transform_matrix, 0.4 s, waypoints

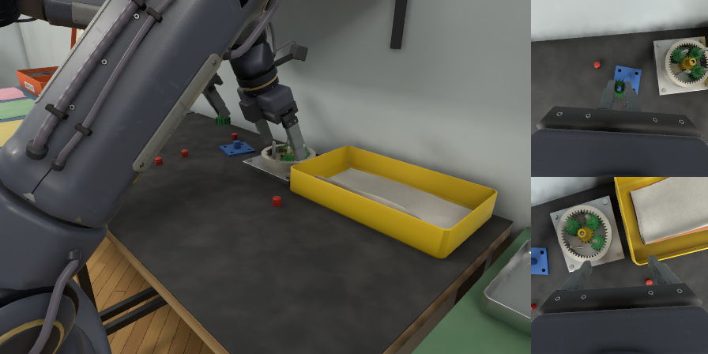R 562 -56 904, 36 -8 -93, -22 -98 0, 98. L 610 182 916, 48 -13 -86, -25 -97 1, 16. Base. Camera 60 -515 1144, 64 65 -41, 71 -71 -1
right matrix: 0.905 -0.222 0.363 0.562 -0.206 -0.975 -0.081 -0.056 0.372 -0.001 -0.928 0.904; gripper: 0.098
left matrix: 0.840 -0.246 0.484 0.610 -0.207 -0.969 -0.134 0.182 0.502 0.012 -0.865 0.916; gripper: 0.016
base: 0.000 0.000 0.000

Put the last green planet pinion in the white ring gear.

right matrix: 0.901 0.246 0.358 0.491 0.227 -0.969 0.096 -0.107 0.371 -0.005 -0.929 0.881
left matrix: 0.799 -0.391 0.456 0.616 -0.334 -0.920 -0.205 0.078 0.500 0.011 -0.866 0.915; gripper: 0.000
